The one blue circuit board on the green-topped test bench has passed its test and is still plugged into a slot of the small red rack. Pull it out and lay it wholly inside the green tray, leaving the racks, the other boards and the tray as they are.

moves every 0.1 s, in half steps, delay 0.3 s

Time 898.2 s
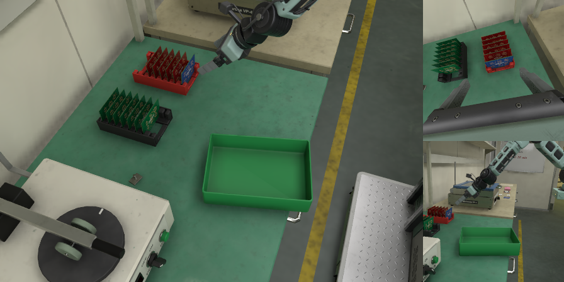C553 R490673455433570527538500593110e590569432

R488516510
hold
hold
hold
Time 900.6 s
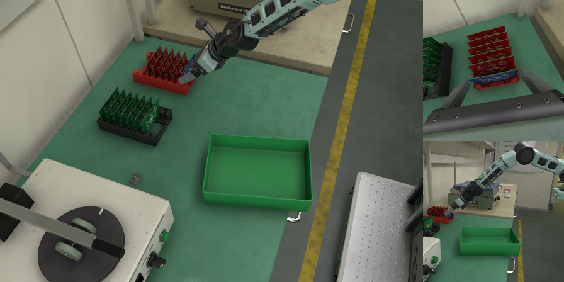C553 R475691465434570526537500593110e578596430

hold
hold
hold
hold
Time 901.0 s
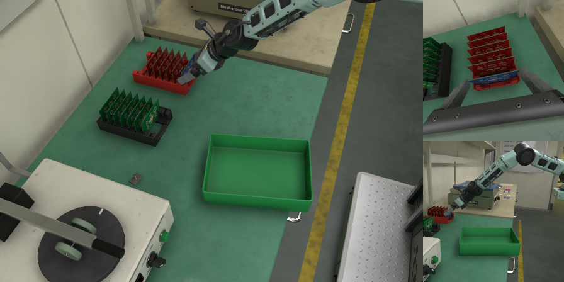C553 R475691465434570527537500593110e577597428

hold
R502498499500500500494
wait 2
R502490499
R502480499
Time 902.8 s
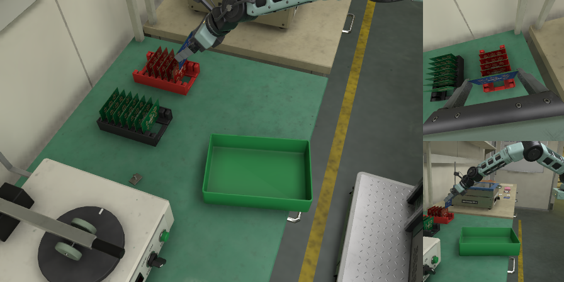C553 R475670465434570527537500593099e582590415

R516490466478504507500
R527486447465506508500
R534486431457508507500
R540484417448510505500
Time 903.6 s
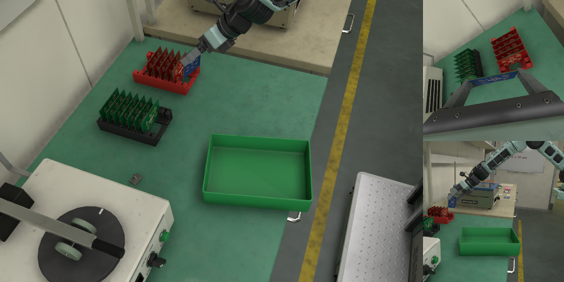C553 R482667449431572507543533584099e587575424

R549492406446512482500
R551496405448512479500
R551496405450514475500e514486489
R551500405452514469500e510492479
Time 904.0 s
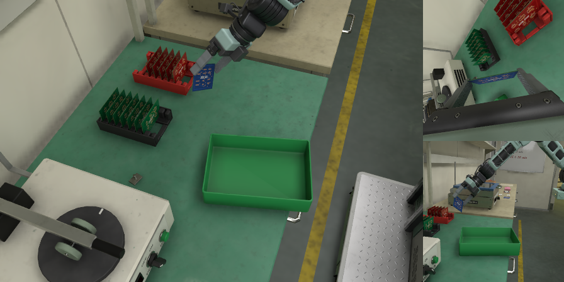C553 R491665430434574485552559562099e592567426

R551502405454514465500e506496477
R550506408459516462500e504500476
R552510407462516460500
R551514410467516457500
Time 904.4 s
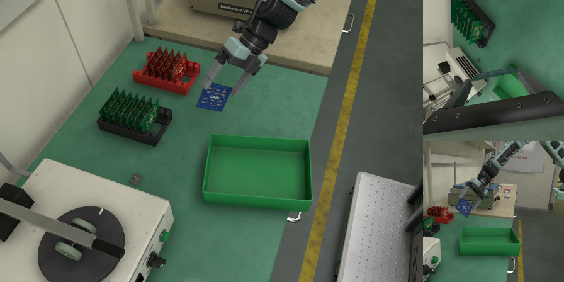C553 R500665412445576465568565535099e595563425

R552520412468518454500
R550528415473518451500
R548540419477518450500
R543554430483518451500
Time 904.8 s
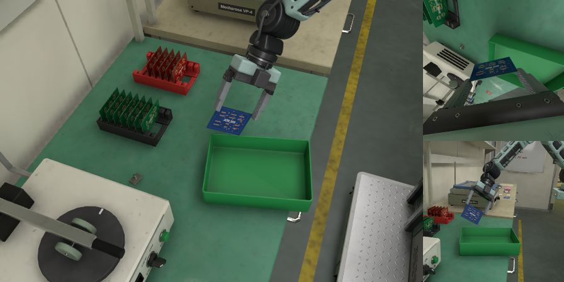C553 R510668394462579451586549512099e596564420

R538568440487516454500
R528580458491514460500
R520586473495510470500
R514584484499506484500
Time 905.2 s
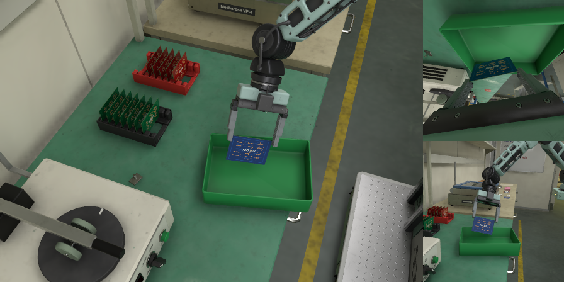C553 R518677379482580443598518495099e593570413

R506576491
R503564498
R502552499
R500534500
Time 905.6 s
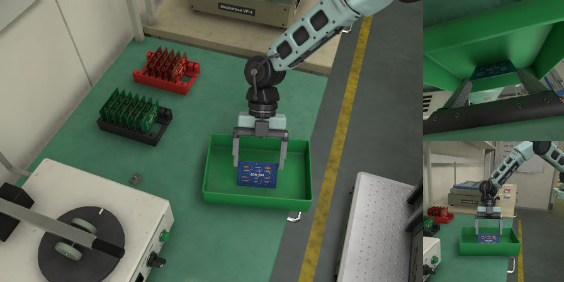C553 R522693374494580441599500489100e587584409

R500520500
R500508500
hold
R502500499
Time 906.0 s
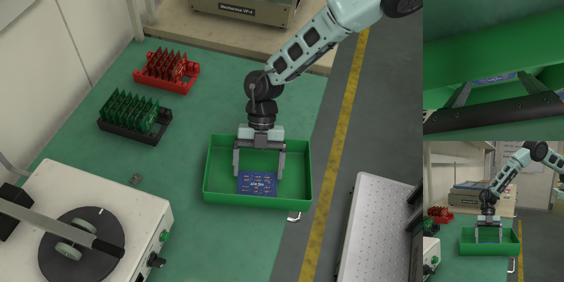C553 R522702373493580441599500489100e583592409

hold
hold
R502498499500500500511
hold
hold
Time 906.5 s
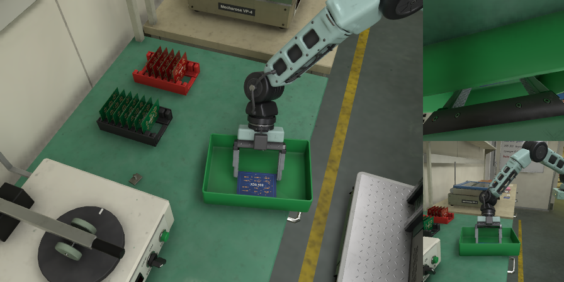C553 R522703373493581441599500489099e583593409

hold
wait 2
R501490502
R501474502
R503448505
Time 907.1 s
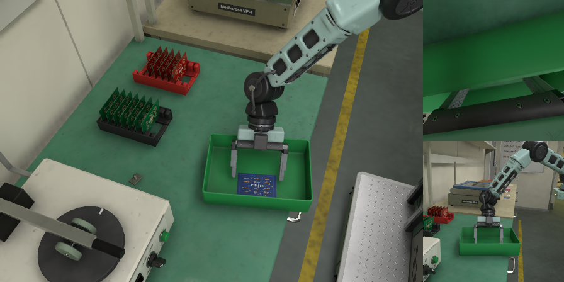C553 R522703373493580441599500489110e583593409

R504426509
R505412518
R505408530
R507418533
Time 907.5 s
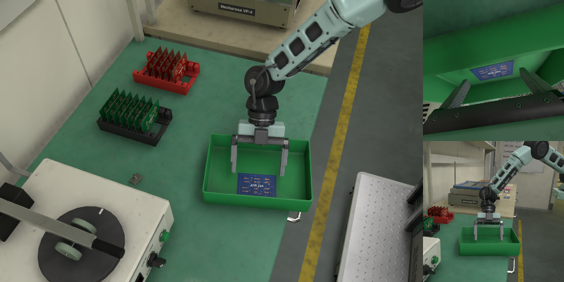C553 R522697374493580441599500489110e584589409

R504438533
R505462523
R503482512
hold
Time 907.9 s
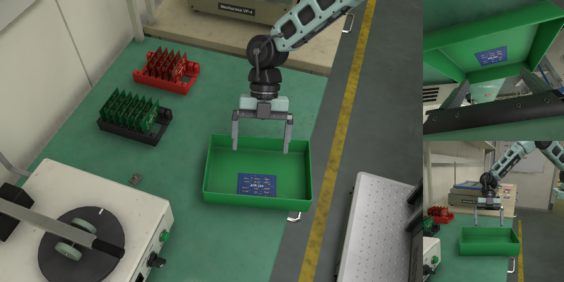C553 R523680380493580441599500489110e590577411

hold
hold
hold
hold
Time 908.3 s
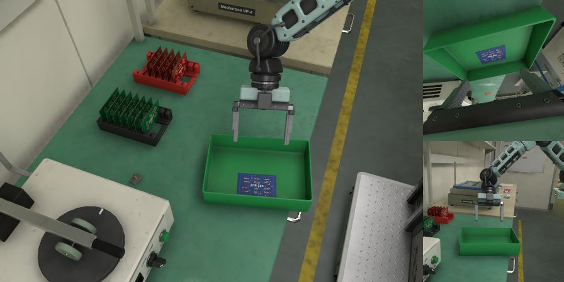C553 R523677382493580441599500489110e591573412

hold
hold
hold
hold
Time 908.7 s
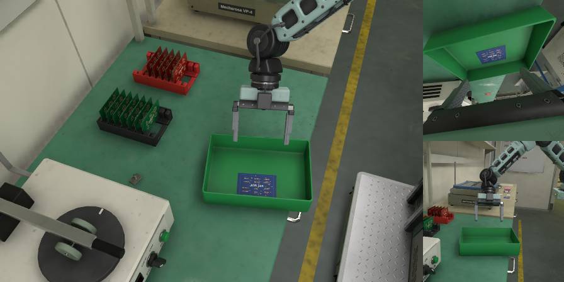C553 R523677382493580441599500489110e591573412

hold
hold
hold
hold
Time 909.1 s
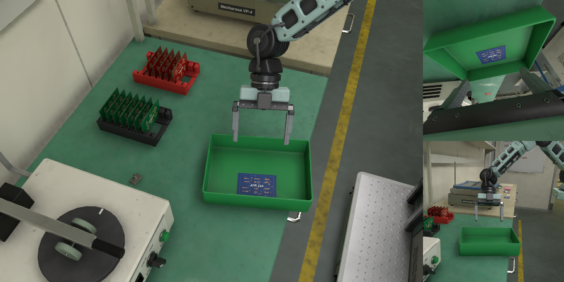C553 R523677382493580441599500489110e591573412

done
